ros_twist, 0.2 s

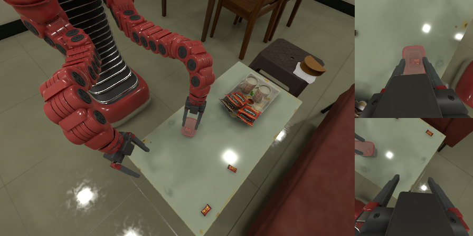R 777 -245 161, 41 23 -88, 50 -87 0, 80. L 771 25 66, 18 -30 -94, -86 -50 -1, 48. Camera 942 -285 724, -31 39 -87, 70 71 6

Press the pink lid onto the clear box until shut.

right_twist: {linear: {x: -0.002, y: 0.001, z: 0.002}, angular: {x: 0.00, y: 0.00, z: 0.00}}
right_gripper: {position: 0.080}
left_twist: {linear: {x: -0.002, y: 0.000, z: -0.031}, angular: {x: 0.00, y: 0.00, z: 0.00}}
left_gripper: {position: 0.048}
